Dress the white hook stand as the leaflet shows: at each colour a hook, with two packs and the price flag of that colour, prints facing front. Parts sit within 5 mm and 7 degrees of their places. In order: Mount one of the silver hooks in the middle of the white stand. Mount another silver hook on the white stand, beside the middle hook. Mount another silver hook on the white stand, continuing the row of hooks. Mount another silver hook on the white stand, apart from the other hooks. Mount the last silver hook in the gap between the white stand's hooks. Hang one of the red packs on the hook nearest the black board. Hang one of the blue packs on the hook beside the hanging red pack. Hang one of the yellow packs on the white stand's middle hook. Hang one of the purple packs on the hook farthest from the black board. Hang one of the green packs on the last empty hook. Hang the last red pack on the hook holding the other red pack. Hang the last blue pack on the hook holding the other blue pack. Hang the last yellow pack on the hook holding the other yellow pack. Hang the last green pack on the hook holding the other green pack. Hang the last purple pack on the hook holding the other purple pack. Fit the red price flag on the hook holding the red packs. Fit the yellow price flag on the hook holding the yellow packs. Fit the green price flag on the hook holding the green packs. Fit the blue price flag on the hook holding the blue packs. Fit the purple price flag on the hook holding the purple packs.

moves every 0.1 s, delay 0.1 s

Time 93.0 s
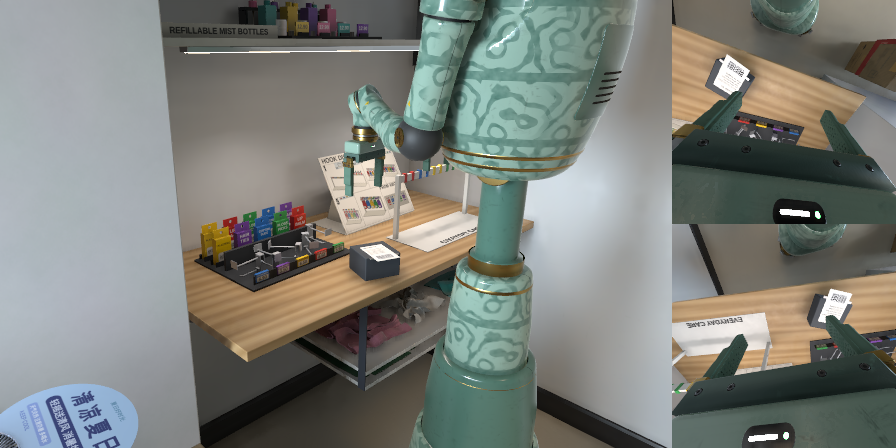C519 R580590633500600500435500424110e635549588 L522592575500600501436500423110e546546507

hold
R502503498500502500500
R506507497500504500500
R513515493500509500500
R521524489500514500500
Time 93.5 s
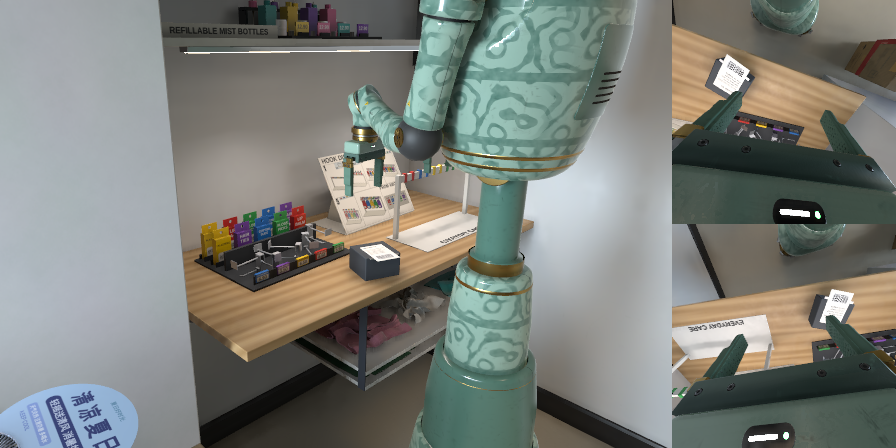C519 R581592632500600500432500427110e637549587 L522592576500600501436500423110e546546507

R528534485500520500500
R533542483500524500500
R536545482500526500500
R537547481501527500500
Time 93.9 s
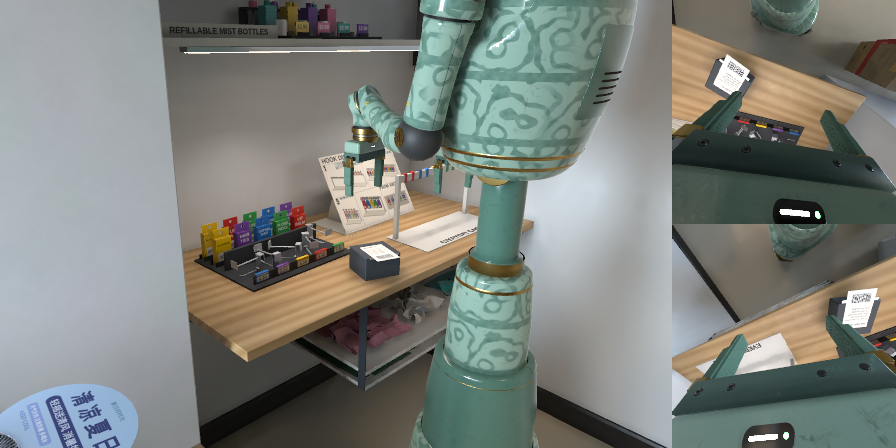C519 R593608625500600500413500452110e647548580 L522592575500600501436500424110e546546507

R536547481501527500500
R535546482500526500500
R534546482500526500500
R534548481501526500500
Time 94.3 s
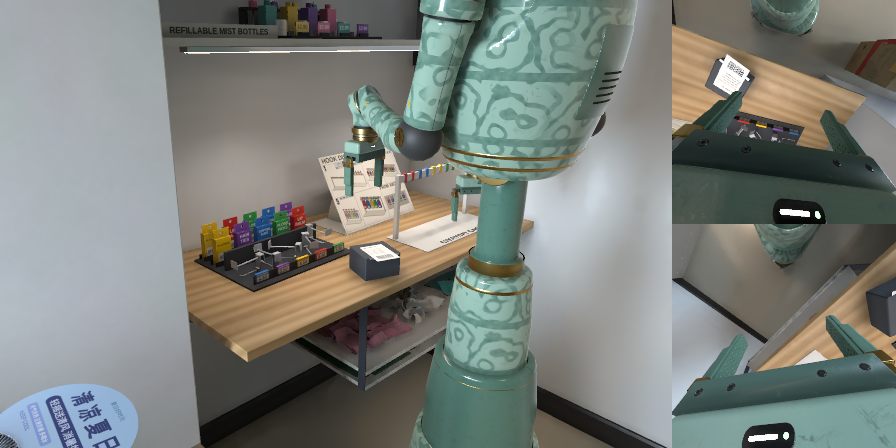C519 R609628618500600499401500489110e655545571 L522592575500600501436500423110e546546507

R535548481501527500500
R534548482500527501500
R531545483500525501500
R527539486501522500500
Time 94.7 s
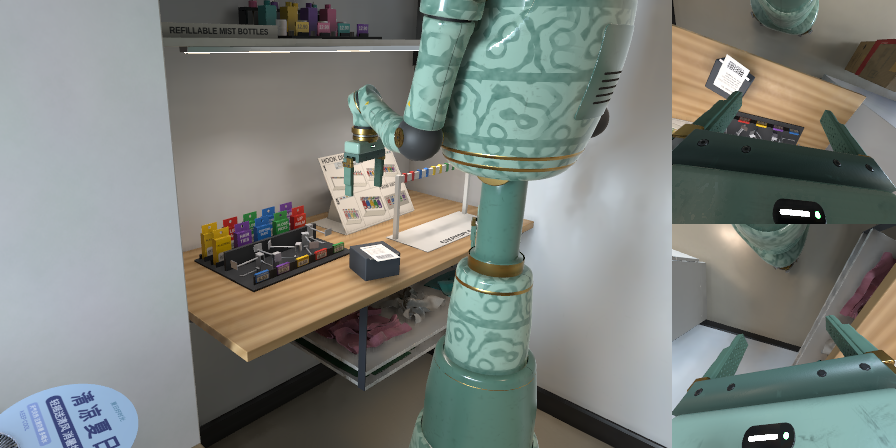C519 R623650610500600499404500529110e655545568 L522592575500600501436500424110e546546507

R521529489501517500500
R514520492500511500500
R508511495500506500500
hold
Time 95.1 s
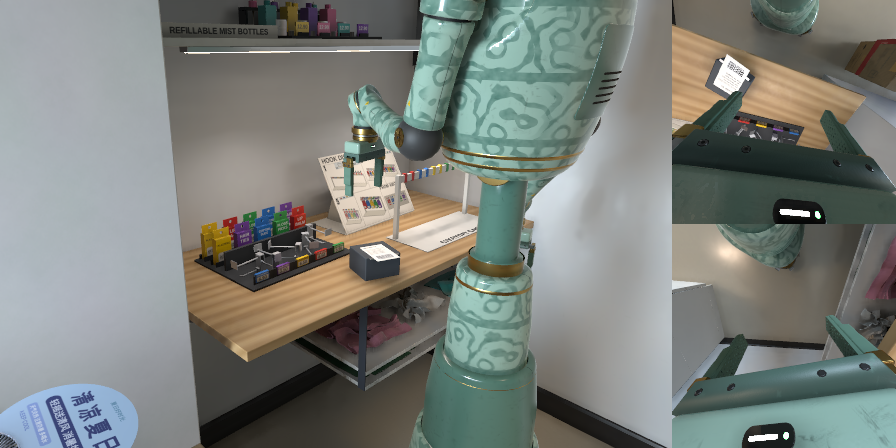C519 R631661606500600500413500550110e652546570 L522592576500600501436500424110e546546507

R500500500
hold
hold
B501497497
B502490489
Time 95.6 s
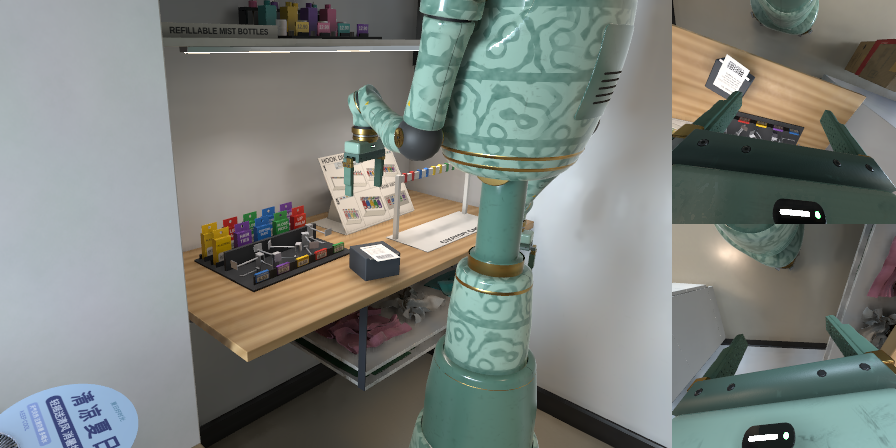C519 R632662605500600500414500551110e652546571 L522592576500600501436500424110e546546507

B504481479
B506472469
B507464460
B508457453
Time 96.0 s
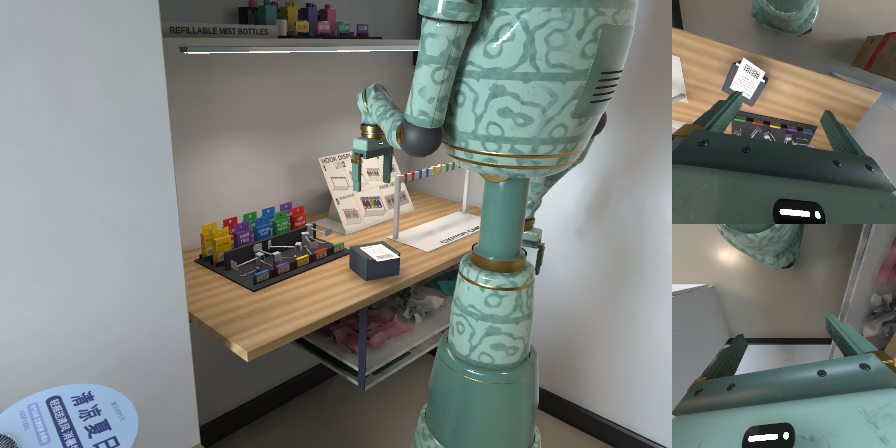C519 R641662611500600500418500557110e657546574 L530592589500600501430501428110e548546517

B509452449
B509450446
B509451446
B509453449
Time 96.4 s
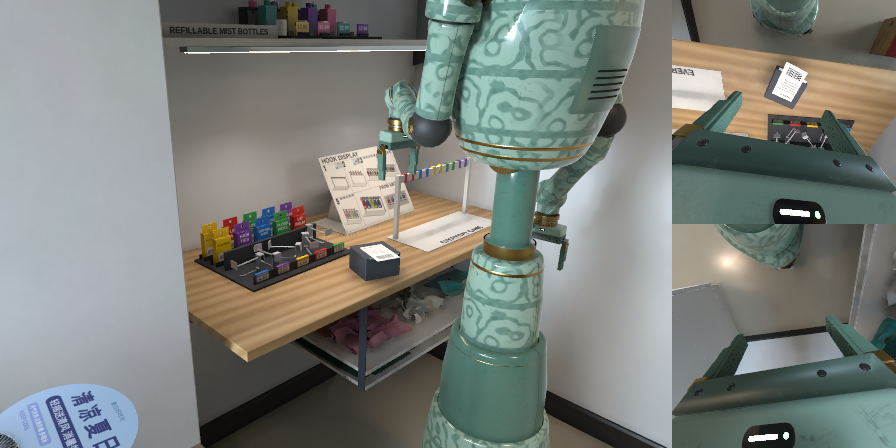C519 R664662621500600500427500569110e674546582 L551592617500600501420500440110e557546541

B508457453
B507463460
B506471468
B504480478
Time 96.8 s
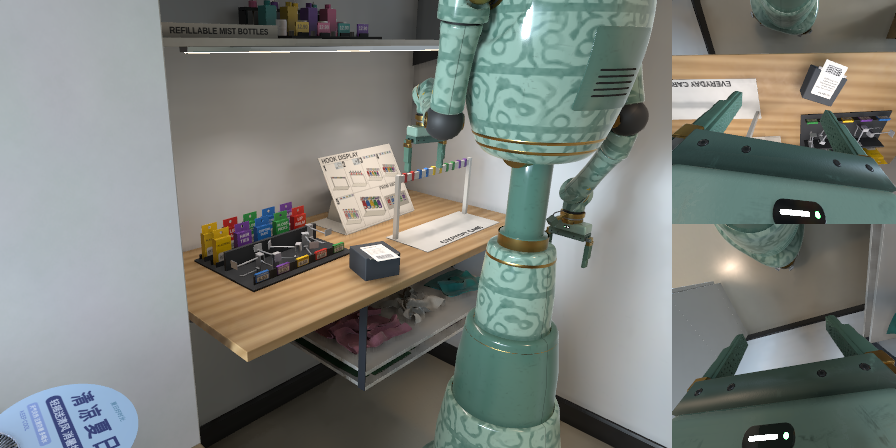C519 R683662627499600500436500577110e690546587 L570592636500600500413500450110e568546563

B502490489
B503494493
B508489486
B514480474
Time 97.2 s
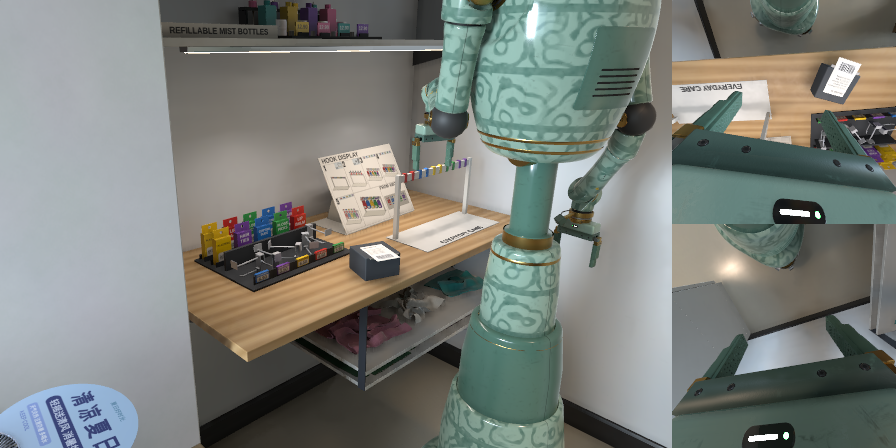C519 R690662628500600500440500580110e695546588 L578592643500600501411500454110e573546570

B520471463
B525463453
B528457446
B530454442
